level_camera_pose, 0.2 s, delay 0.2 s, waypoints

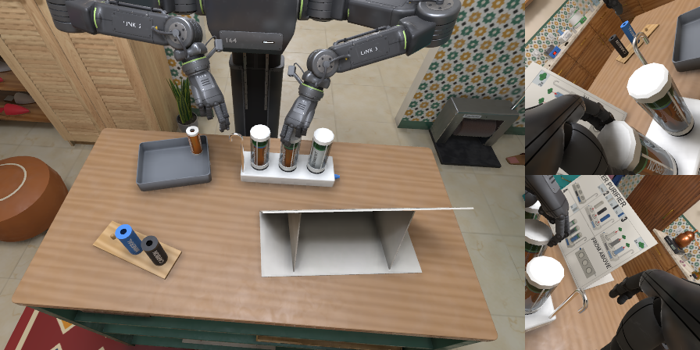R -109 527 573, 0 100 1, 52 1 -86, 74, tips 13 -4 105, 20 82 106, 5 83 105, -8 33 56, -18 32 50. L 92 602 583, 0 100 2, 53 -2 85, 49, tips 12 -8 105, 20 -70 105, 5 -70 105, -8 -34 48, -18 -34 44. Base. Camera 775, 1 80 59, 100 -2 0
R473632393500600501552501414074t500500500i500500500m500500500r500500500l500500500 L523650396500600502553498585049t500500500i500500500m500500500r500500500l500500500 B500500500

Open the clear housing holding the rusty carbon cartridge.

R473632393500600500551500414073m500500501r500501499l501500499 L522649396498600501482499598035t505469494i498519497m501518496r500499499
